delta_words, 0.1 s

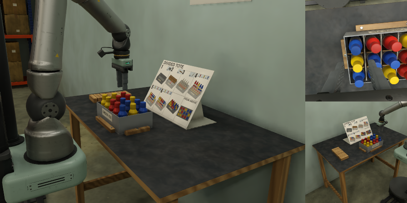R -127 269 1143, 0 100 2, -52 -1 86, 42. Base. Camera 482, 0 28 96, 100 -1 0

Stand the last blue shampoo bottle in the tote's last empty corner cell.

R up 2 away 1 tipaway 0 B500500500
